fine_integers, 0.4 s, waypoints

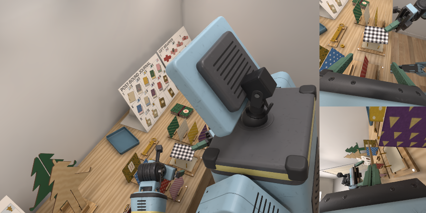R 321 -191 94, 69 70 -20, -8 -20 -98, 1. L 366 -14 130, 0 -70 -71, -100 0 1, 110. Base. Camera 21 598 1056, 40 -66 -64, -89 -46 -7
32136,-19081,9360,-17048,6180,-6236,79,36605,-1441,13046,17687,-17613,7150,11000,0,0,0

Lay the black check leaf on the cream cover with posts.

32200,-19169,8024,-16939,6330,-6184,0,36649,-1448,13033,17692,-17616,7148,11000,6,-5,4
